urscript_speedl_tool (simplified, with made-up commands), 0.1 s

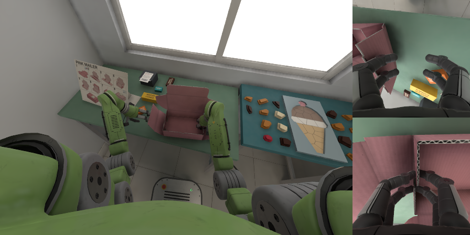R 182 713 378, 1 98 18, -99 -1 11, 0, tips 18 5 140, 18 18 144, -18 13 142, -18 -1 139. L -209 671 411, 44 89 14, -89 41 20, 54, tips 19 35 135, 18 -35 135, -18 -34 135, -18 35 136. Base. Head 6 58. Camera 1557, 0 85 53, 100 0 0

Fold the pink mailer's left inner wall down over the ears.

right: speedl(in_tool([0.000, 0.000, 0.000, 0.00, 0.00, 0.00]), a=5)
right: rq_move(255)
right: set_thumb([0.000, 0.000, 0.000])
right: set_index([0.000, 0.000, 0.000])
right: set_middle([0.000, 0.000, 0.000])
right: set_ring([0.000, 0.000, 0.000])
left: speedl(in_tool([-0.013, -0.113, -0.014, 0.00, 0.00, 0.00]), a=5)
left: rq_move(145)
left: set_thumb([0.000, 0.000, 0.000])
left: set_index([0.000, 0.000, 0.000])
left: set_middle([0.000, 0.000, 0.000])
left: set_ring([0.000, 0.000, 0.000])
set_base([0.000, 0.000, 0.00])
set_head([0.00, 0.00])
